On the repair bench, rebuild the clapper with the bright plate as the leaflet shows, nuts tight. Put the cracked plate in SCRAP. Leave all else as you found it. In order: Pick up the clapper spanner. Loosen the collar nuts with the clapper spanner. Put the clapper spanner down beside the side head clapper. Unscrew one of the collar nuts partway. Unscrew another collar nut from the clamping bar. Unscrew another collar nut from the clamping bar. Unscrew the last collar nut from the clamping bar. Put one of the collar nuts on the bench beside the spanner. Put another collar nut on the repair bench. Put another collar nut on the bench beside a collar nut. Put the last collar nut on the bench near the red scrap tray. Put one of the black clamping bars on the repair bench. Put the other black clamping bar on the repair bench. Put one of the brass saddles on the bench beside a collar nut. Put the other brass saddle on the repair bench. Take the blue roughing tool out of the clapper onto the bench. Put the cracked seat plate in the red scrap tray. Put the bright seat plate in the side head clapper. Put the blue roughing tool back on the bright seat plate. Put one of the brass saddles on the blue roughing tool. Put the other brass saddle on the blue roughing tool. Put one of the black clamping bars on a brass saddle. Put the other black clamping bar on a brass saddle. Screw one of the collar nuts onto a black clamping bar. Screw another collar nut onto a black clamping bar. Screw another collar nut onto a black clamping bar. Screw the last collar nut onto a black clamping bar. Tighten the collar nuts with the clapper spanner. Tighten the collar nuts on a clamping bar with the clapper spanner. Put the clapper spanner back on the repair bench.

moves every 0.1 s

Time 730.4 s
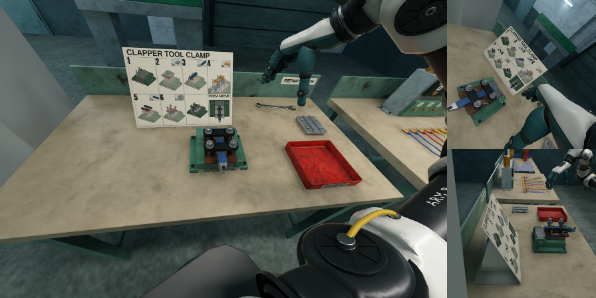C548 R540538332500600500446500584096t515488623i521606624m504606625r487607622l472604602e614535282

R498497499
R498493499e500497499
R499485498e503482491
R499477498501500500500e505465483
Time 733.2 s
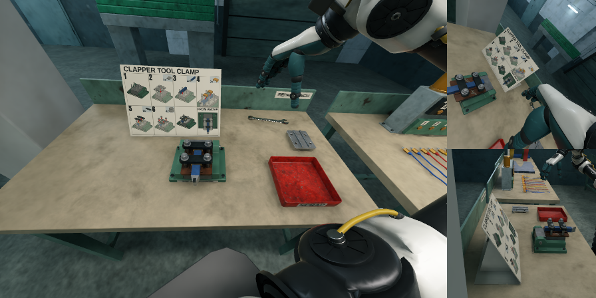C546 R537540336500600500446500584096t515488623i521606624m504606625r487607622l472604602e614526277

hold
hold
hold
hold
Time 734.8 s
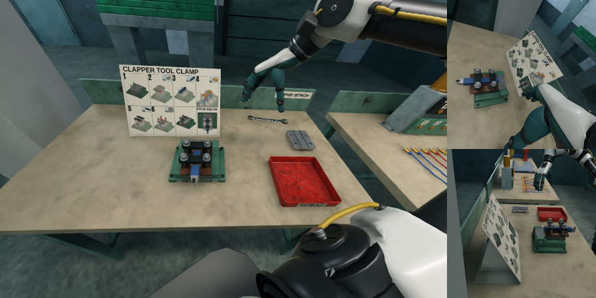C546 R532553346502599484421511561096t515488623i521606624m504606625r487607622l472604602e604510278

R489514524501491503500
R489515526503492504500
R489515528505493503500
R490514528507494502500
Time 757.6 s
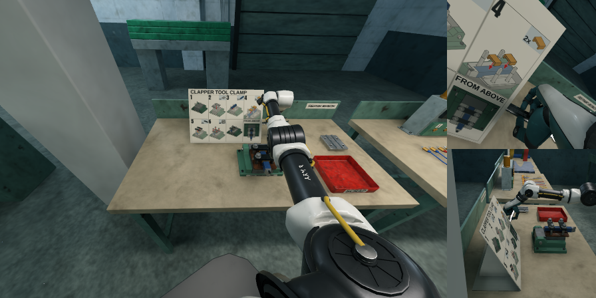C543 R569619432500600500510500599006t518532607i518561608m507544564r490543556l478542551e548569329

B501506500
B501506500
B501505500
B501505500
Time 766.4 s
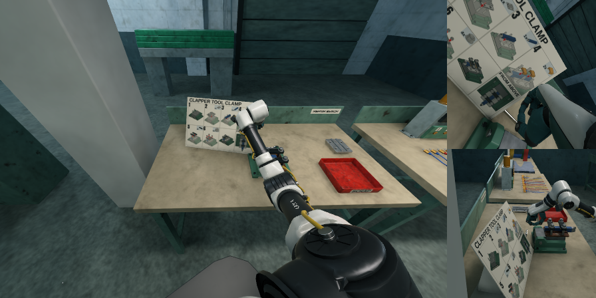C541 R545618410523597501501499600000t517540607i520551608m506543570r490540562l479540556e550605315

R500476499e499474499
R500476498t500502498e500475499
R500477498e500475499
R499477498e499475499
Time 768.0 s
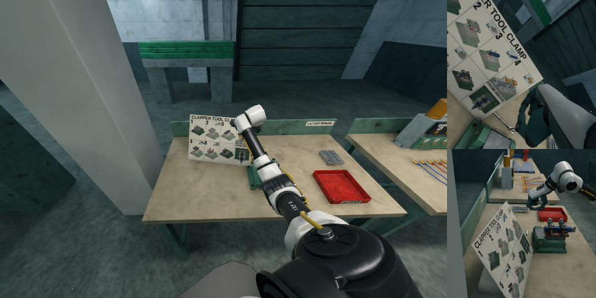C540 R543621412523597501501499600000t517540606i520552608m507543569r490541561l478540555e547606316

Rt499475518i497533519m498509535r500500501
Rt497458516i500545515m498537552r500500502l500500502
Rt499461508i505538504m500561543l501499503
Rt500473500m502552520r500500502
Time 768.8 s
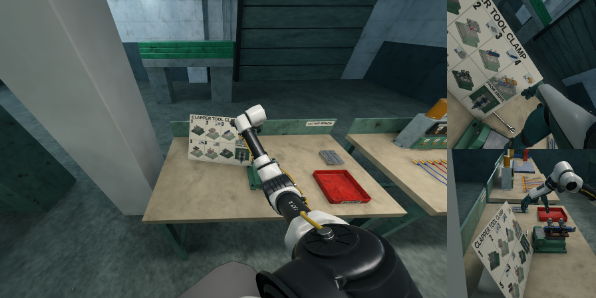C540 R543621412523597501501499600096t515488623i524606624m506606625r490541565l479539560e548606316

hold
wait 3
B500498500
B499493500
B499487500
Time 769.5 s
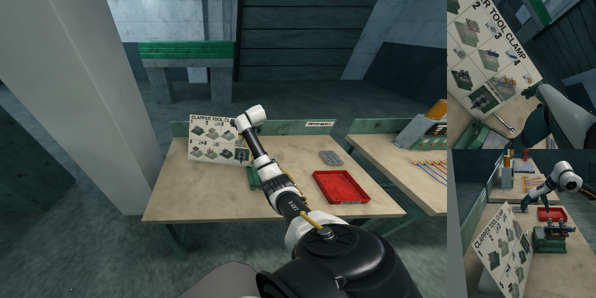C540 R543621412524597501501499600096t515488623i524606624m506606625r490540566l479539560e548606316

B499481500
B498475500
B497469501
B497464501
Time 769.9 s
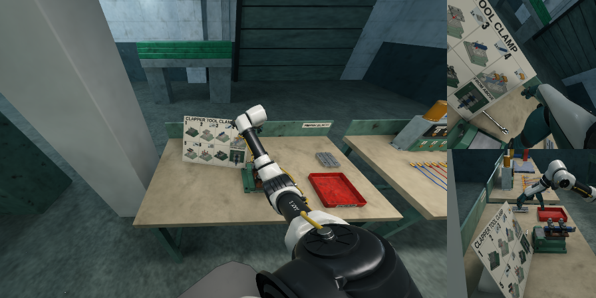C540 R544621412523597500501499600096t515488623i524606624m506606625r490540566l479539560e547606315

B497460501
B496456500
B496454501
B496451501
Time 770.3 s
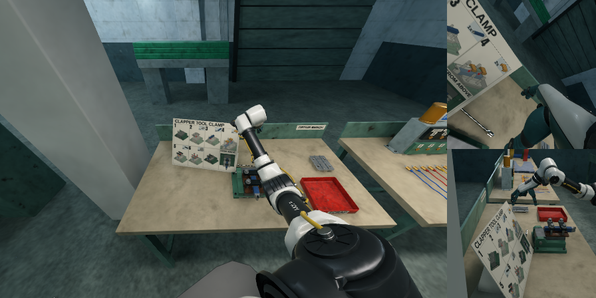C540 R543621412523597501501499600096t515488623i524606624m506606625r490540566l479539560e546606315

B496450501
B495448500
B495448501
B496449501
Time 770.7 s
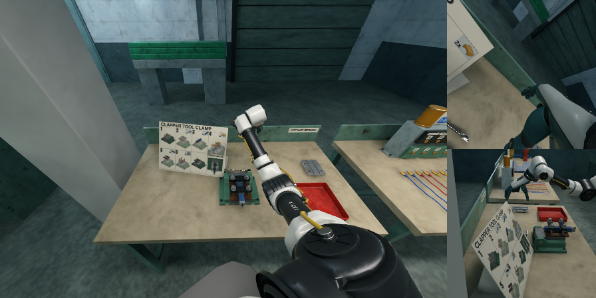C540 R543621412523597501501499600096t515488623i524606624m506606625r490540566l479539560e545606315

B496450501
B496452500
B496455501
B497460501
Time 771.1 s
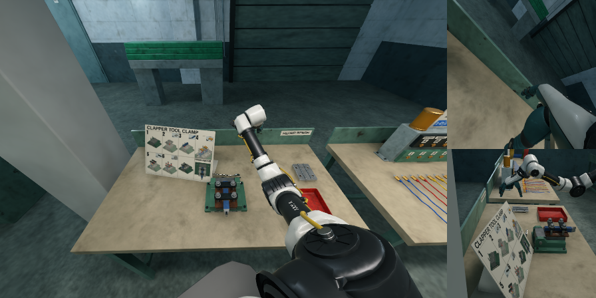C540 R542621412523597500501499600096t515488623i524606624m506606625r490540566l479539560e545606315

B497464501
B497468500
B497473500
B498478500
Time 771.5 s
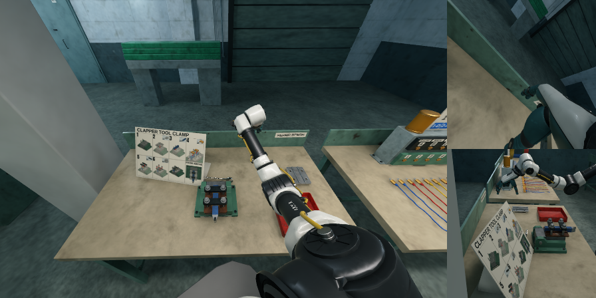C540 R542621412523597500501499600096t515488623i524606624m506606625r490540566l479539560e546606315

B499484500
B500491500
hold
hold
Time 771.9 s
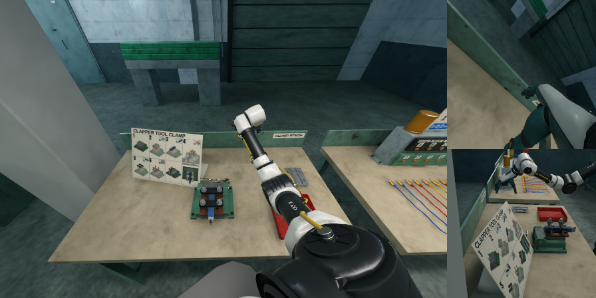C540 R542621412523597500501499600096t515488623i524606624m506606625r490540566l479539560e546606315

hold
hold
hold
hold
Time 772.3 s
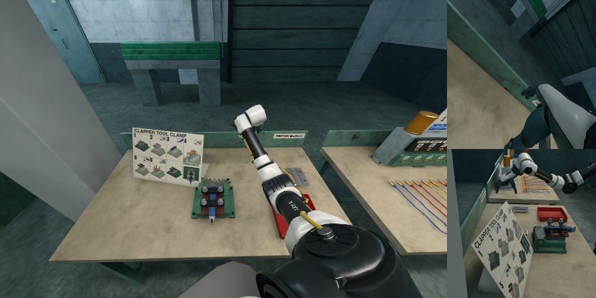C540 R543621412523597501501499600096t515488623i524606624m506606625r490540566l479539560e548606316

hold
hold
hold
hold
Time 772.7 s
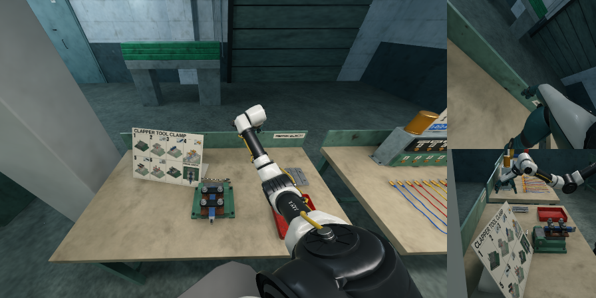C540 R543621412523597501501499600096t515488623i524606624m506606625r490540566l479539560e548606316

hold
hold
R494502495499501501500t500513502i500490501m500493500
R485507491498501502500t500518502i500484501m500488500
R472515485496502503500t500516501i500486501m500488500
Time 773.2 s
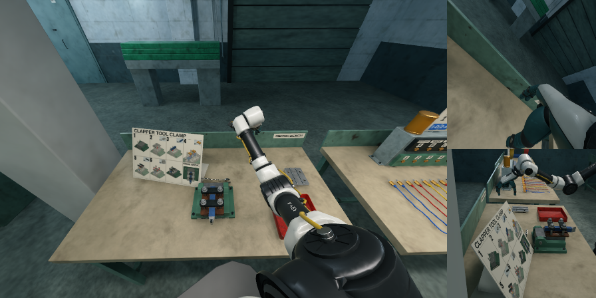C540 R539623410522598498502501600079t515501625i524593625m506597625r490540566l479539560e546607315

R464519482494502504500t500512500i500488500m500488500
R458523479493503505500t500513500i500488500m500488500
R457524478493503506500t500514500i500489500m500488500
R458525477492503506500t500512500i500488500m500488500
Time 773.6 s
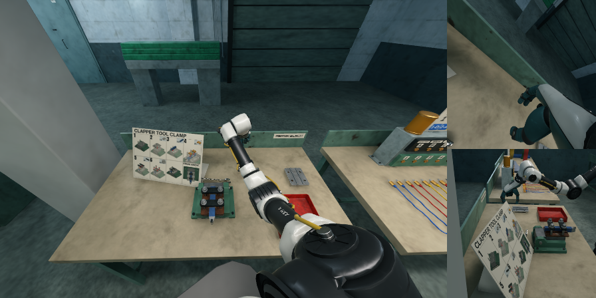C540 R523633402514598489506511599048t515517625i524579626m506582625r490540566l479539560e537612312

R458524478492503506500t500510500i500488500m500488500
R457524478492503505500t500507500i500495500m500488500
R456525478493503505500t500502500i500495500m500495500
R456525477493503506500t500502500m500495500
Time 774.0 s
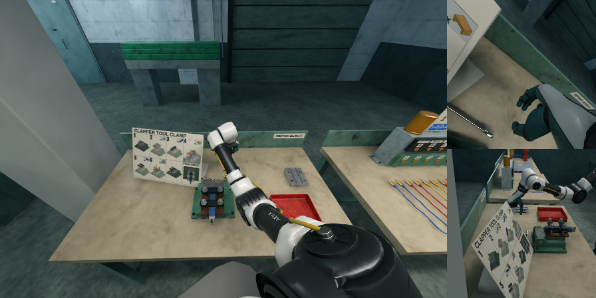C540 R506644393507597478509521597030t515525625i524569626m506570625r490540566l479539560e526615308

R457525477493503506500t501504499i500496499m500498499
R458524478493503506500t500502500i500499500m500497500
R461523480493503505500t501506498i500496499m500497499r500500499l500500499
R468518483494502504500t500499500i500501500m500501500r500500501l501500500
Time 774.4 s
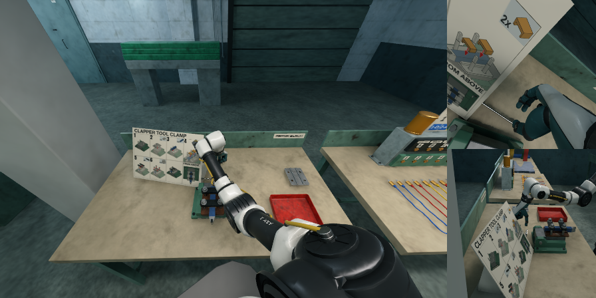C540 R490654385498595468511532594022t516529624i524565625m506567625r490540565l478539559e516616303

R478511488497501503500i500501500m500500501
R489504493499501502500m500500501r500500501
R495501496
hold
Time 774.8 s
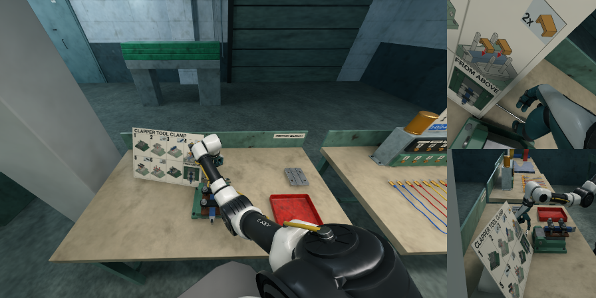C540 R486656383496594466511534593026t515526624i524567625m506567626r490540566l479539560e513616302

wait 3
R500498499
hold
hold
R501504499
R501511499
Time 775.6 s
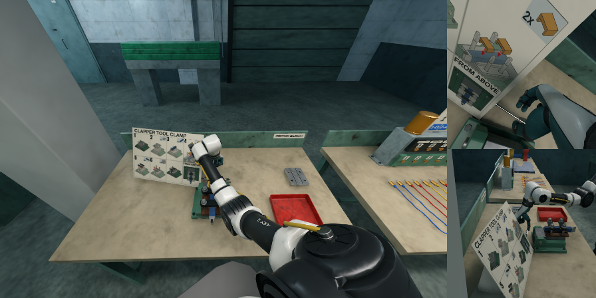C540 R486657383496594466511534593026t515526624i524567625m506567626r490540566l479539560e513616302

R502521499
R502527499500499500500
R503527499
R502522499
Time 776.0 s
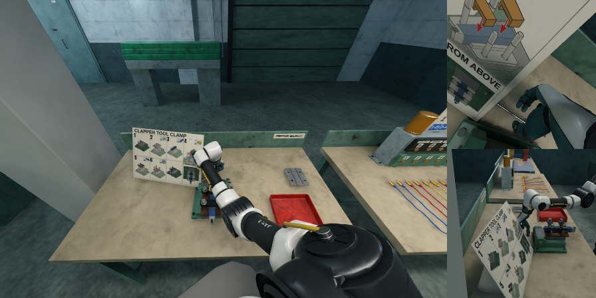C540 R487668383496594466510534593026t515526624i524567625m506567626r490540566l479539560e514617301

R500516499
R499512498
R499508498
R500505499
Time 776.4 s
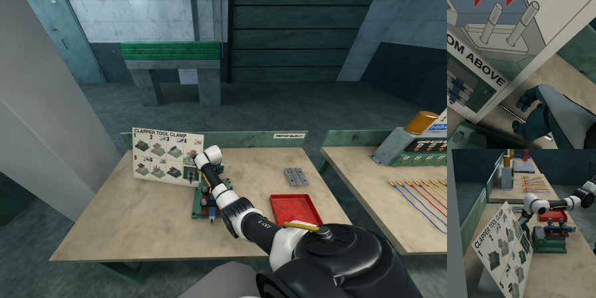C540 R487673383496594466510534593026t515526624i524567625m506567626r490540566l479539560e514618301

hold
R500499499
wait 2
Rt500504500i500496500m500494499
hold
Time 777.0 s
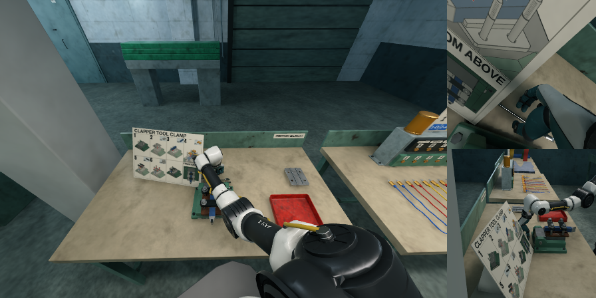C540 R487673383496594466510534593024t515527624i524567625m506566625r490540566l479539560e514618301

Rt500504500i500496500m500495500
Rt500504500i500496500m500496500
Ri500496500m500496500
Rt500501500i500496500m500495500
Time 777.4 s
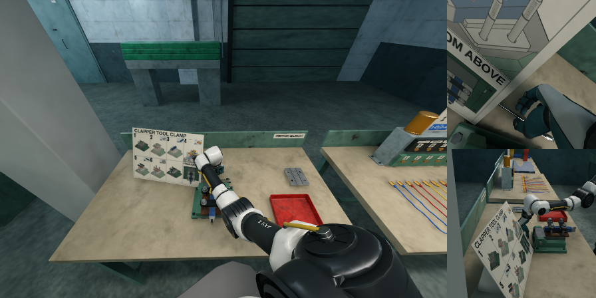C540 R487673383496594466510534593014t515531624i524562625m506560625r490540566l479539560e514618301

Rt500498500i500496500m500496500
Ri500496500m500495500
Ri500495500m500495500
Ri500495500m500496500
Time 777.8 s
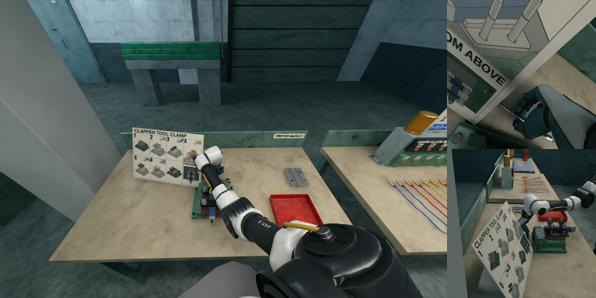C540 R487674383496594466510534593009t515530624i524556625m506553625r490540566l479539560e514618301

Ri500495500
Rt500504499i500499499m500499499r500500499
Rt501510498i499498499m500496498r500501498l500500499
Rt501517495i498495497m499493496r500500497l500500497
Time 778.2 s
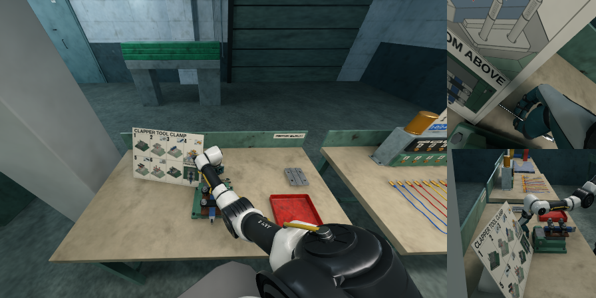C540 R487673383496594466510534593005t515532624i524552625m506551625r490540566l479539559e514618301

Rt502520493i498492496m499490494r500500497
Rr500500497l501500497
Rt502517494i498491496m499489494r500500497
Ri498491497r500500497l500500498
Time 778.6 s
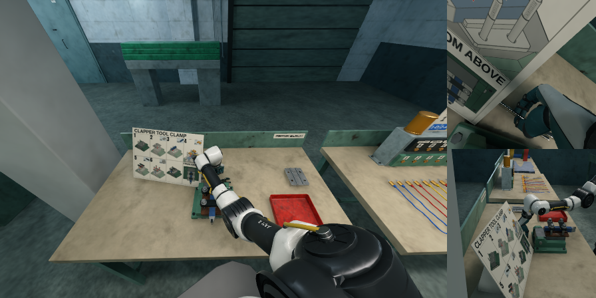C540 R487673383496594466510534593001t515535623i523552624m507551625r490540562l479539556e514618301

Rr500500497l500500498
Rl500500498
R500497498r500501497l500501498
R500496498
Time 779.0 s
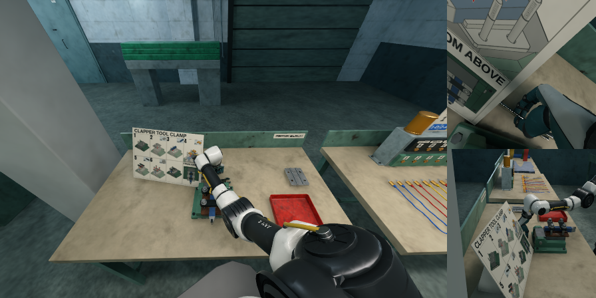C540 R487673383496594466510534593001t515535623i524551625m506551625r490540559l479540553e514618301

R501493499
R503491499r499501499l500501499
R507490498
R513492497
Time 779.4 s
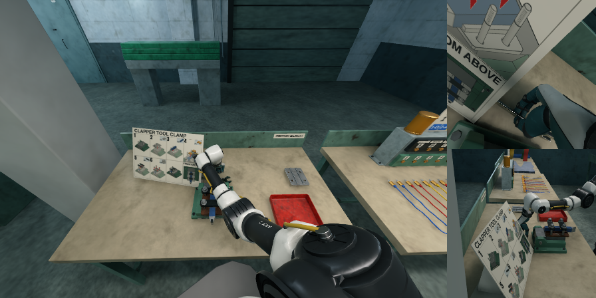C540 R488671383496594466510534593001t516535623i524551625m506551625r490541557l478541552e516618300

R518493497t501517494r500501499l500501499
R522494496
R525494496
R529495495
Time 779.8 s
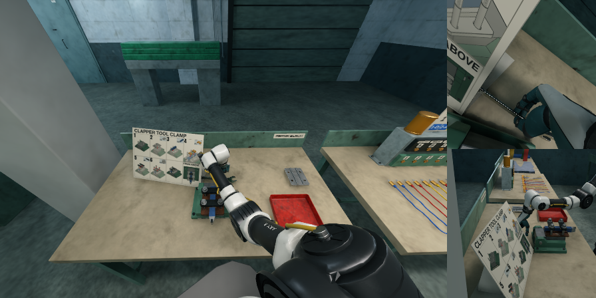C540 R496670382496594466510534593001t516535623i524551625m506551625r490542556l478542551e522621299

R531495495
R532495495
R532495495
R534495495
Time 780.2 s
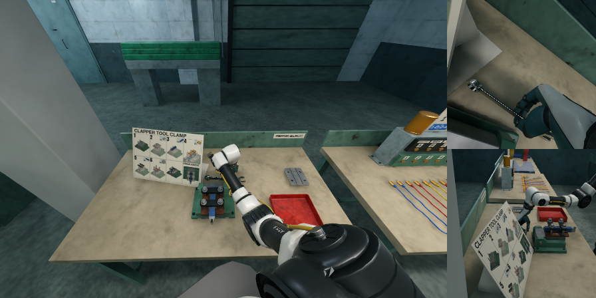C540 R509669380496594466510534594001t516535623i524551625m506551625r490542556l478542551e533624297

R530496495
R523496496
R513497497
R506497498
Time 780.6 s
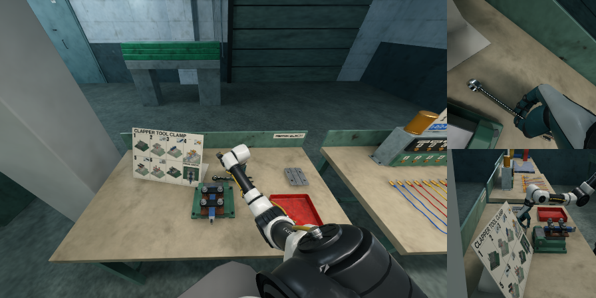C540 R518668379496594466510534594001t516535623i524551625m506551625r490542556l478542551e542624296

hold
hold
hold
R507498500498500500500
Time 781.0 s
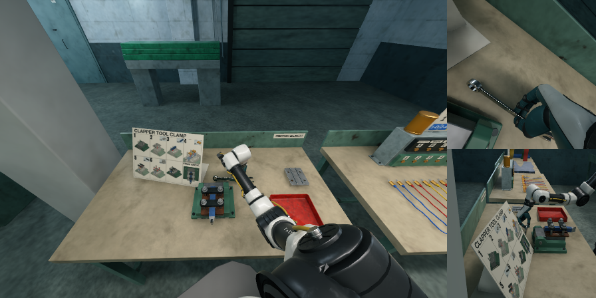C540 R519668379496594466510534593001t516535623i524551625m506551625r490542556l478542551e543624296

R516498501497500500500
R529499503495500501500
R537500503494499501500
R543500504492499501500
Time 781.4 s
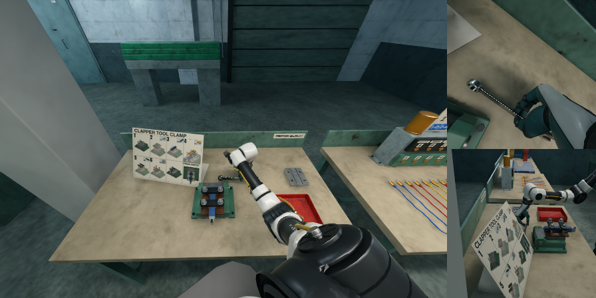C540 R526668380496592461510539592001t516535623i524551625m506551625r490542556l478542551e550621300

R542500504492499501500i497490495r500501500
R543500505492500501500
R543500504492499501500
R539501503493499501500
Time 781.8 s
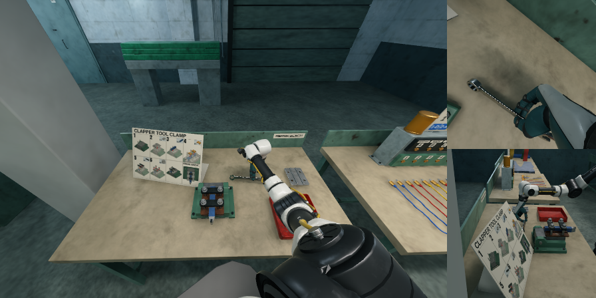C540 R545670382495586450508550586001t516535623i523551625m506551625r490543556l478542551e558615305

R532502503493499501500
R520506502494500501500
R509507501494500501500
R501507499495500500500
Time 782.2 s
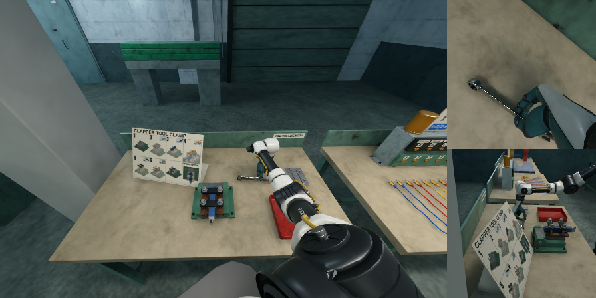C540 R554672383494581442506558581001t516535623i523551624m506551625r490543556l478542551e556609311

R499505499
hold
R500499498500500500500t500516495m499490495
hold
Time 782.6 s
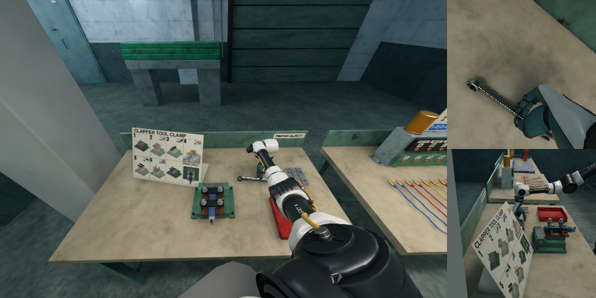C540 R555674383494580440506561579001t515535623i523551624m506551625r490543556l478542551e553607313

R500497498
hold
hold
R500496499t500513496i498493497m499492496
R500495500t500504499i499498499m500497499
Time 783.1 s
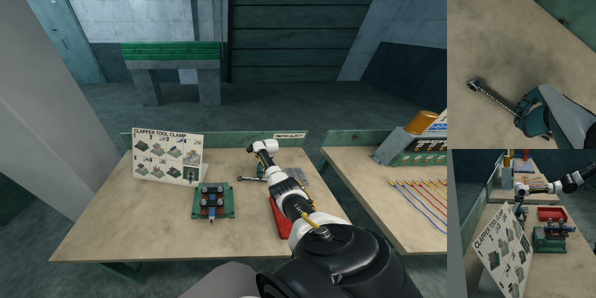C540 R554674383494579440506561579001t515535624i523551624m507551625r490543556l478542551e553607314

R500492501t500499500i500501500m500501500
R500490502t500497500i500503500m500503500
R500487503t500495500i500505500m500505499
R500484504t500489500i501514500m500517499r500498503l501498502
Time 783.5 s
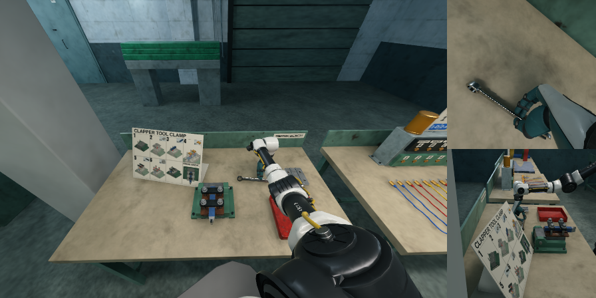C540 R555671385494580440506561579008t515532624i523555625m507554626r490543556l478542551e553606315

R500480504t500494500r500497504l500499503
R501475505m499512499r500498506l501498506
R501468503t500501500m499502500l500499504
R500463501i500501501m500498501
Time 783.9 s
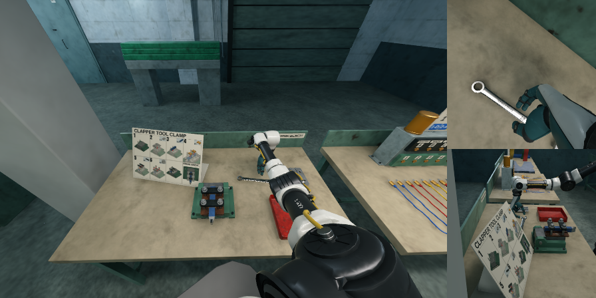C540 R555663387494580440506561579028t515526624i524567625m506570625r490540562l479540556e554603317

R499467499r500500502l500500502
R500477499r500500502
R499487498r500500502
Rr500500502l501500501
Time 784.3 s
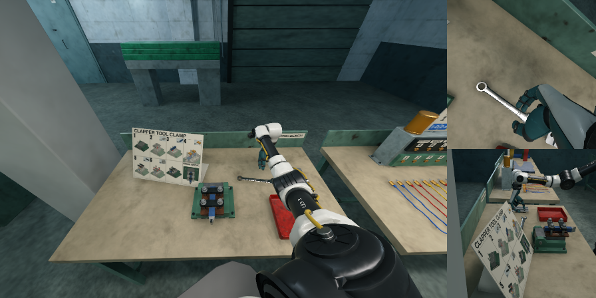C540 R555653388494580440506561579026t515526624i524568626m507567626r490540564l478540558e556602317

hold
Rl500500501
hold
hold
R491496499501503502500t500495501i500505500m500505500
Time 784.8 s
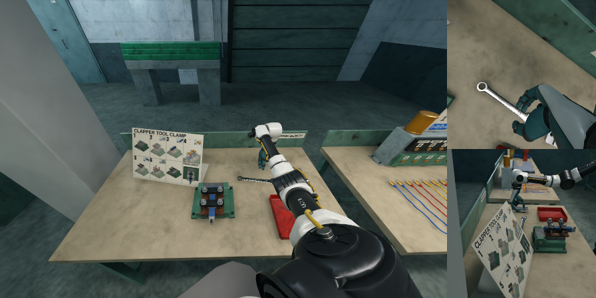C540 R555653388494579440506561579026t515526624i524568626m507567626r490540566l478539559e556602317

R481494499503506505500
R467491500505510510500t500496500
R457489500507512513500
R450488500508514515500
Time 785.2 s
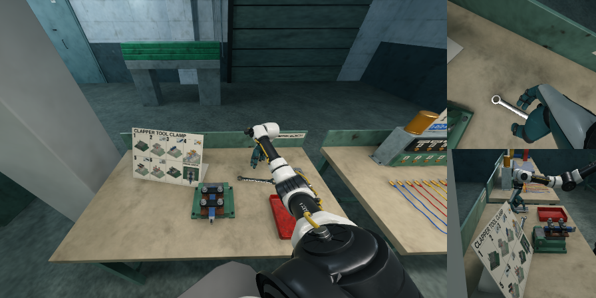C540 R540650389475581448509556582036t515522624i524573626m507572626r490540566l478539559e558605314

R447488500509515516500
R446488500509516517500
R446488500508516517500
R446489500508516517500
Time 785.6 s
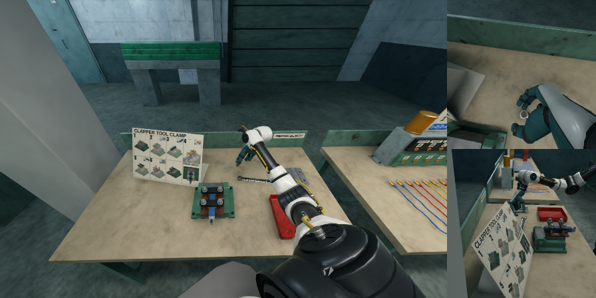C540 R519646390448578465516549586036t515521624i524573626m507572626r490540566l478539559e560611308

R444489500509516517500
R445489500509516516500
R446489500508516516500
R446490500508515516500
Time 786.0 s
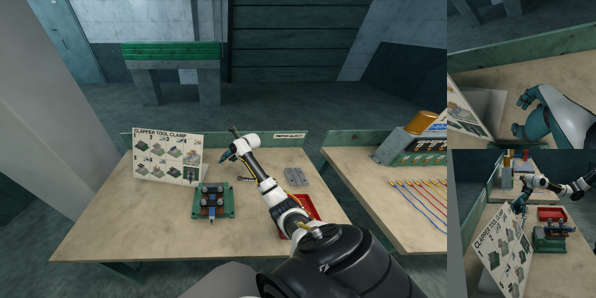C540 R499642391429568484523544587036t515521624i524573626m507572626r490540566l478539559e554619302

R448491500508514515500
R459492499507512512500
R472494499505509509500
R486496499
